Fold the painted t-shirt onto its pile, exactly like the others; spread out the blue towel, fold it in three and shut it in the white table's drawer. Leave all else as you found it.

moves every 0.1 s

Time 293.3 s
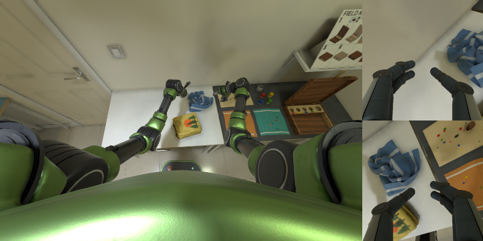C566 R575699389497599516596508472031t500476645i512523646m488523646e569644291 L501691406500566575565557450030t500524645i512477647m488477647e461643291 E500566

R497497503499498499500 L510492504507522511500
R497497503498498499500 L510492503507523511500
R497497503 L510493502506523511500
R497497503498499499500 L511494501506523511500
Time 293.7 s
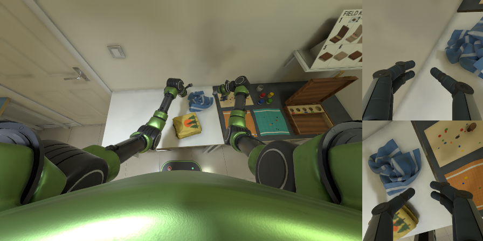C566 R574699390497599514596507474031t500476645i512523646m488523646e569643294 L505689408511561578543568441030t500524645i512477647m488477647e462642293 E500566

R497497503 L511495500506523511500
R498497503499499500500 L512495498506523510500
R498497503499499500500 L512495497505523510500
R498496503498499500500 L512495496505523510500
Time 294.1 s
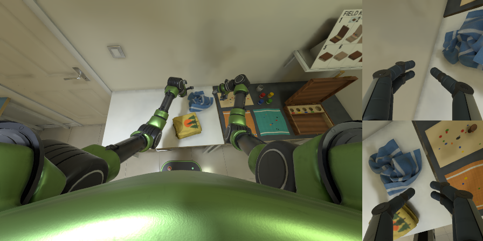C566 R574698391497599513596506474031t500476645i512523646m488523646e569642296 L509687408524558578520575437030t500524645i512477647m488477647e463642294 E500566

R497496503498499499500 L512496496505523510500
R497497503498499499500 L512497494504523510500
R497497503 L511498493504523509500
R497497503499499500500 L511498492503523509500
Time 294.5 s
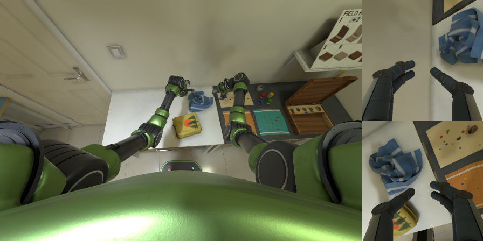C566 R573697392498599510597505475031t500476645i512523646m488523646e569640298 L514687406537558573495579439030t500524645i512477647m488477647e463641295 E500566

R497497503499499500500 L510499490503523509500
R497497503498498500500 L510499490503524509500
R497497503 L509499489503524509500
R497497503498499499500 L509499488502524509500
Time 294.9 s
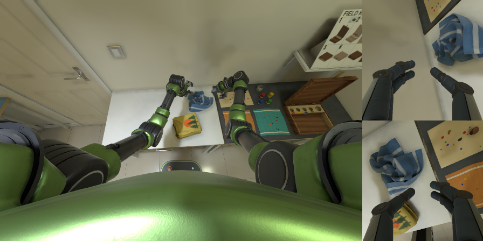C566 R573697394498600509597504477031t500476645i512523646m488523646e570639300 L517687403549560563472579446030t500524645i512477647m488477647e464640296 E500566

R498497503498499499500 L508500487502523509500
R498497503 L507500486501523508500
R498497503499499499500 L506501485501523508500
R497497503499499499500 L505501485501524508500
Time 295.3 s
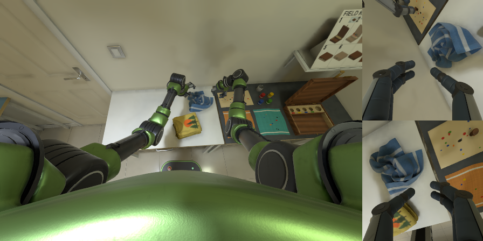C566 R572696395499600507597503478031t500476645i512523646m488523646e570637302 L520687399557564551453577456030t500524645i512477647m488477647e465639297 E500566

R497496503499499499500 L504501484501524508500
R497497503498499500500 L503501483500524508500
R497497503498498500500 L502501482500524508500
R497497503 L501501482499524508500
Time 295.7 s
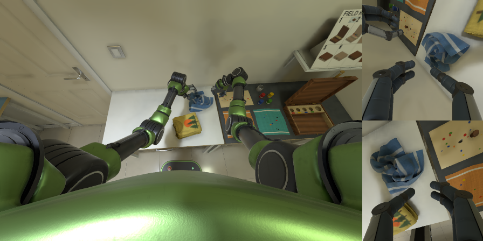C566 R572696396499600505598502479031t500476645i512523646m488523646e570636305 L522688393563570535436572471030t500524645i512477647m488477647e466639298 E500566

R497497503 L500501482499523507500
R497496503499499499500 L499501482499523507500
R497497503498499499500 L497501481498523507500
R497497503 L496500480498524507500
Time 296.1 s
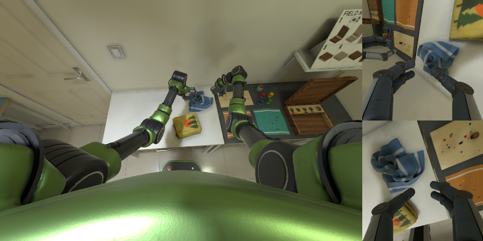C566 R571695397499600504598501480031t500476645i512523646m488523646e569634307 L522689388564574520427567486030t500524645i512477647m488477647e466638299 E500566

R497497503498499500500 L495500480497524507500
R498496503498499500500 L494500481497523507500
R498497503 L494499482497522506500
R498497502499499499500 L494499483497520505500
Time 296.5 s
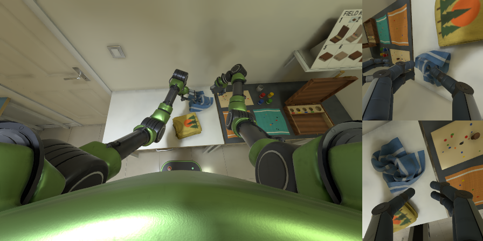C566 R570694399499600501598501481031t500476645i512523646m488523646e570632310 L520689381560580499420560505030t500524645i512477647m488477647e467637300 E500566

R498497502499499499500 L494499485498517504500
L495499488498512503500
R498498500 L496499492499508502500
L497499495499505501500
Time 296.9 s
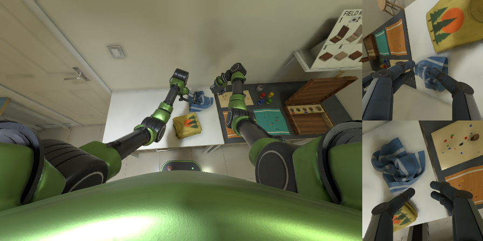C566 R570694399500600500598500482031t500476645i512523646m488523646e570631311 L519689378557582490420558515030t500524645i512477647m488477647e468636300 E500566

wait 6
R499498498
hold
hold
hold
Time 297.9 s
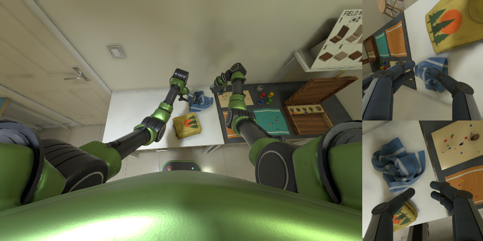C566 R570694399500600500598500482031t500476645i512523646m488523646e569631311 L518689377557582489420558516030t500524645i512477647m488477647e468636301 E500566

B501500500
B507500500
B519500500
B530500500
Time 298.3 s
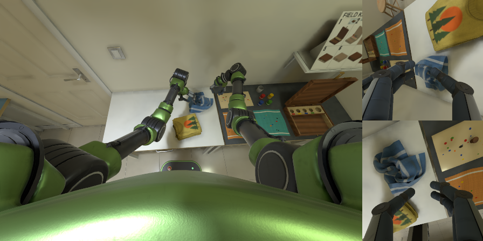C565 R570693401500600501598500482031t500476645i512523646m488523646e570631313 L518688379557582489420558516030t500524645i512477647m488477647e468636302 E500566

B536500500
B534500501
B527500501
B513500500
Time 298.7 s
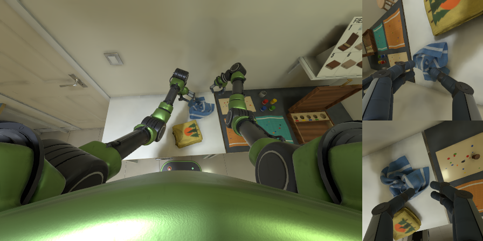C566 R570695398500600499598500482031t500476645i512523646m488523646e569630308 L518690376557582488420558516030t500524645i512477647m488477647e468636298 E500566

hold
hold
hold
hold
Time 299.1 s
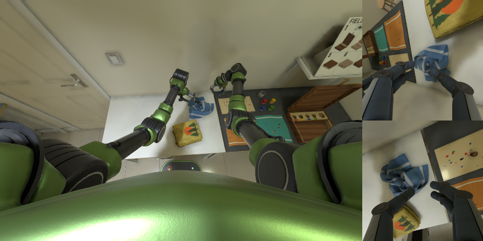C565 R570693400500600501598500482031t500476645i512523646m488523646e569632313 L518688378557582489420558517030t500524645i512477647m488477647e468637303 E500566

hold
hold
hold
hold
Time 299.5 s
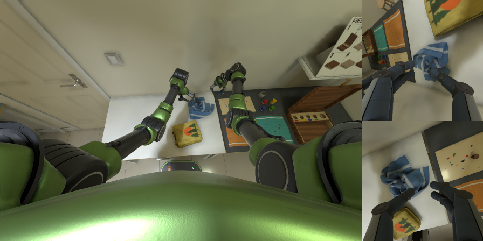C566 R570694399500600500598500482031t500476645i512523646m488523646e569630310 L518689377557582488420558516030t500524645i512477647m488477647e468636299 E500566

hold
hold
hold
hold
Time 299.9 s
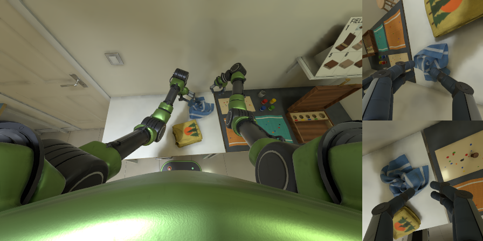C566 R570694400500600500598500482031t500476645i512523646m488523646e570631312 L518689378557582489420558516030t500524645i512477647m488477647e468636301 E500566

R499500500
R499502499 L499502499
R499507498e500507502 L499507498e500507501
R499515497e500515502 L499515497e500516502
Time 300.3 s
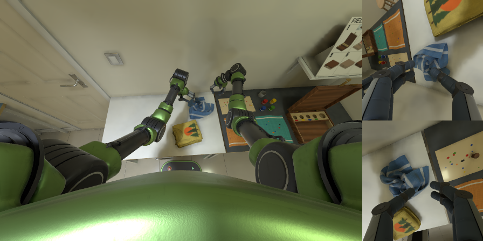C566 R570694399500600500598500482031t500476645i512523646m488523646e569630311 L518689377557582489420558516030t500524645i512477647m488477647e468636300 E500566

R499524498e500522503 L499524498e501523502
R499531499e501525503 L499531499e501526502
R499533500e501525504 L499533500e501527502
R499531499e500526503 L499532499e500527502
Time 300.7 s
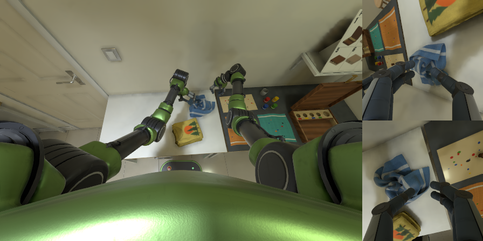C566 R570696399500600500598500482031t500476645i512523646m488523646e570629311 L518691377557582488420558516030t500524645i512477647m488477647e468635301 E500566

R499528499e500526502 L499529499e500527502
R499526498e500527502 L499527498e501527502
R499527498e500527502 L499528498e501527502
R499527498e500527502 L499527499e501527502
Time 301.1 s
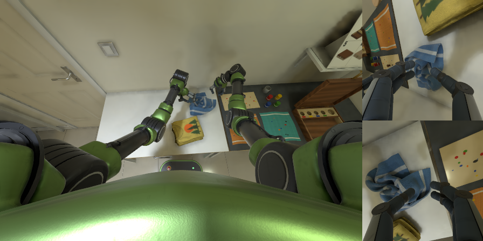C566 R570696399500600500598500482031t500476645i512523646m488523646e570629311 L518691377557582489420558516030t500524645i512477647m488477647e468635301 E500566

R499527499e500526503 L499528499e501527502
R499528499e500526503 L499527499e501527502
R499527499e500526503 L499527499e501527502
R499525499e500527502 L499525499e501527502
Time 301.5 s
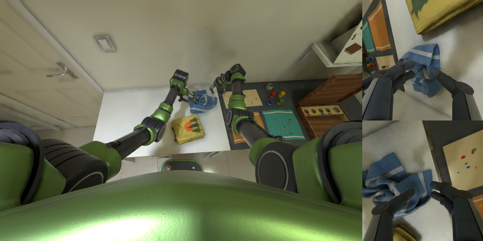C566 R570696399500600500598500482031t500476645i512523646m488523646e569629311 L518691377557582489420558516030t500524645i512477647m488477647e468635301 E500566

R500520499e500527502 L499521499e501527502
R500513498e500519502 L499513499e501519502
hold
R499501499
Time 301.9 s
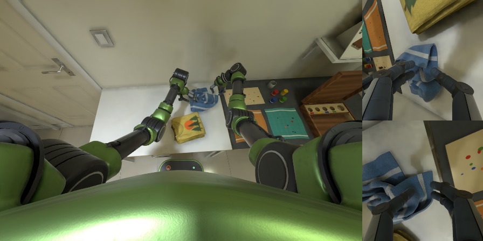C566 R570694399500600500598500482031t500476645i512523646m488523646e570631311 L518689377557582489420558516030t500524645i512477647m488477647e468636301 E500566

hold
hold
R499501499 L500502499
R499503499 L501505499
R499507499 L502510499
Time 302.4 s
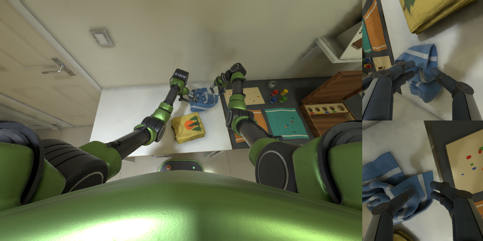C566 R570694399500600500598500482031t500476645i512523646m488523646e570631311 L519690377557582488420558516030t500524645i512477647m488477647e468636301 E500566

R500511499 L503514499
R500515500500500499500 L504519499
R500517500 L506521499
R499518500 L508521499
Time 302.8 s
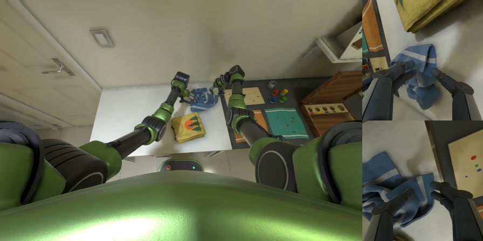C566 R570699400501600500598499482031t500476645i512523646m488523646e570630312 L520696378557582488420558516030t500524645i512477647m488477647e468636301 E500566

R499517500500500499500 L509519499
R499515500 L510516498
R500513499 L511512496
R499511499 L512507496
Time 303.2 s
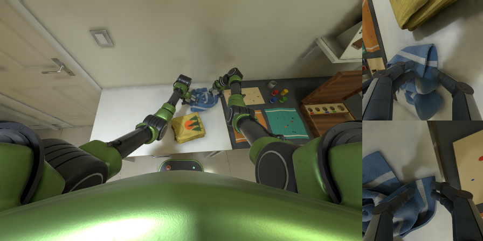C566 R570705400501600500598499482031t500476645i512523646m488523646e570628314 L524701377557582488420558516030t500524645i512477647m488477647e470634302 E500566

R499509499 L513503495
R499507499 L513501496
R499506499 L512500496
L511500497
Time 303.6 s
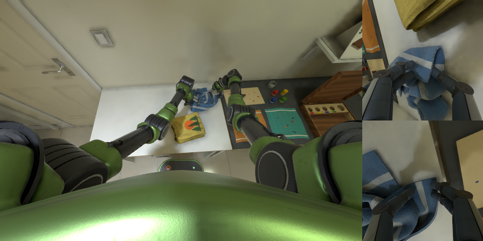C566 R570707400501600500598499482031t500476645i512523646m488524646e570627315 L528702376557582489420558516030t500524645i512477647m488477647e472633303 E500566

R499503499 L510499497
L507499498
L504499498
R500503498 L502500499
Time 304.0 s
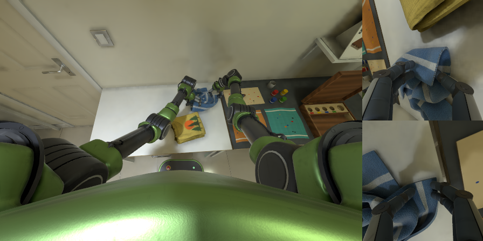C566 R570707401501600500598499482030t500476645i512523646m488524646e570627316 L530702376557582489420558516030t500524645i512477647m488477647e474633303 E500566

Rt500499500
Rt500498501
hold
Ri500501501
hold
R499503498m500500501
R499503498499500498500
R499503498499500497500t500503500i500496500m500497500 Lt500496500i500505500m500504500
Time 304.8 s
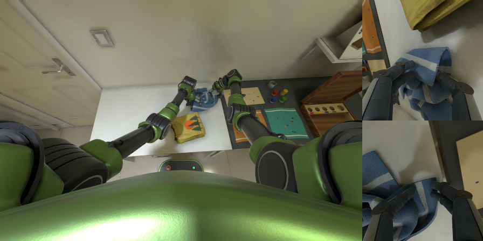C566 R570707401501600500598499482030t500476645i512523647m488523647e570627316 L531702376557582489420558516030t500524645i512477647m488477647e474632304 E500566

R498503498t500505500i500495500m500495500 L499499499m500505500
R498503498i500495500m500494500 L498499499t500496500i500506500m500505500
R497503498t500504500i500495500m500495500 Lt500496500i500506500m500505500
Rt500504500i500495500m500495500 L498499500t500496500i500506500m500505500
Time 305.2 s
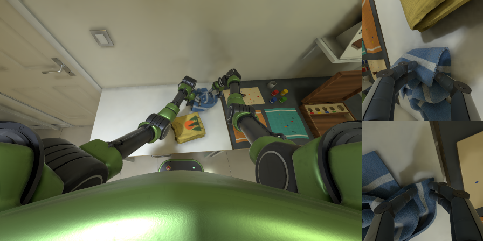C566 R570707401503600500598497482021t500480645i512519647m488518647e570627316 L531702376557582489420558516021t500520645i512482647m488482647e474633303 E500566

R497503498t500504500i500495500m500495500 L498499500t500496500i500506500m500505500
R497503498t500504501i500495500m500495500 L498498500t500496500i500506500m500505500
Rt500504501i500495500m500494500 Lt500496500i500506500m500505500
R496503497t500504501i500495500m500494500 L497499499t500496500i500506500m500505500
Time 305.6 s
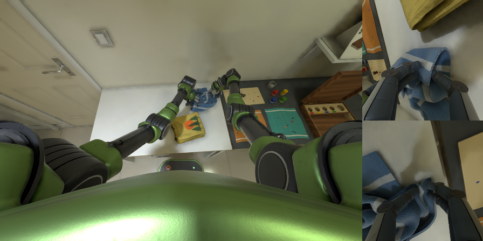C566 R569707401503600500598497482013t500484645i512513647m488514647e569626316 L530701376557582489420558516010t500515645i512489647m488488647e474633303 E500566

R496503497t500505500i500495500m500494500 L497499499t500496500i500506500m500505500
Rt500506500i500495500m500494500 Lt500496501i500506500m500506500
Rt500506500i500495500m500493500 Lt500495500i500506499m500506499
R498503497t500505500i500494500m500493499 L499499500t500495500i500506499m500506499
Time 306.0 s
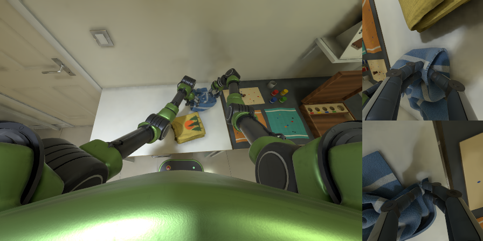C566 R569707401504600500598496482003t500489646i512509647m488509648e569627316 L530701376557582489420558516002t500512646i512494648m488492647e473633303 E500566

Rt500501500i500494500m500493499 Lt500493499m500507499
Ri500493499m500498499 Lt500498499
Rt500503499i500497499m500496499 Lt500492497i500507497m500506497
Rt500514494i500490495m500489495 Lt500481491i500516493m500514493
Rt500523488i500483491m500482491 Lt500472484i500522488m500521488
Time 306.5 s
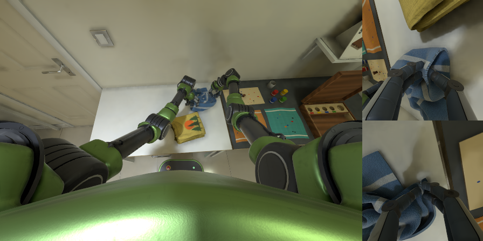C566 R568707401504600500598496482000t500490646i512506648m488507647e569627316 L530701376557582489420558516000t500511647i512495648m488494648e473633303 E500566

Rt500529482i500477487m500476487 Lt500469482i500525486m500524487
L499499499t500470482
R499501497t500528483m500477488 L499497499
R500497496 L498495499
R500491496 L498490499
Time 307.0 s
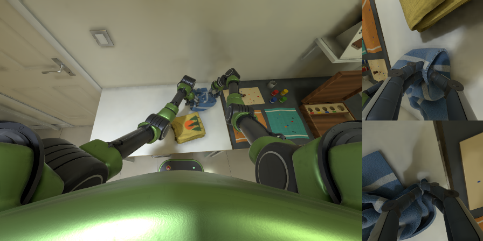C566 R568707401504600499598496482000t500490646i512505647m488507647e569627316 L529700376557582489420558516000t500510646i512495648m488494648e473633303 E500566

R501484495 L497485499
R501478496 L496481499
R501475496 L496479499
R501475496 L495480499
